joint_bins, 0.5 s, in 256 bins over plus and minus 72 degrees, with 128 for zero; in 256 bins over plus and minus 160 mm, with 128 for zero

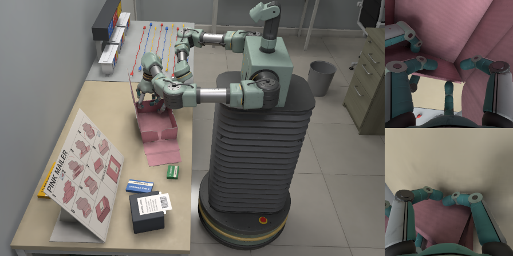R joints 83 27 -103 119 -163 92 101, 508 -58 4, 52 11 -85, -77 48 -41, 15, tips 0 -21 132, -2 -3 128, -19 11 132. L joints 86 5 -86 76 -143 114 104, 570 -15 61, 18 8 -98, 31 94 13, 44, tips 0 32 132, 27 -16 132, -23 -13 122. Torso joints 285. Base. Camera 339 1412 1105, 0 -77 -64, -100 -2 3

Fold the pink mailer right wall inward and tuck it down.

128 128 128 128 128 128 128 0 128 132 125 122 125 123 134 125 124 128 128 128 128 128 128 128 99 128 128 128 128 128 128 128 128 128 128 128 128 128
